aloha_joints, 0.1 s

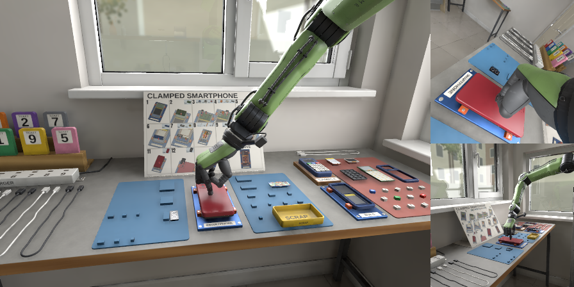R joints -53 74 93 -2 72, 290 -492 41, 1 0 -100, 100 3 1, 0, tips 27 44 80, 17 47 124, 6 44 74, -10 40 66. Torso joints 762. Base. Camera 383 94 375, -16 -93 -32, -99 17 2
[-0.917, 1.291, 1.621, -0.031, 1.262, 0.00, 0.027, 0.044, 0.080, 0.017, 0.047, 0.124, 0.006, 0.044, 0.074, -0.010, 0.040, 0.066, 0.762, 0.000, 0.000, 0.000]

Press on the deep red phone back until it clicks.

[-0.923, 1.278, 1.618, -0.028, 1.251, 0.00, 0.026, 0.043, 0.079, 0.014, 0.048, 0.124, 0.006, 0.044, 0.074, -0.010, 0.040, 0.066, 0.763, 0.000, 0.000, 0.000]
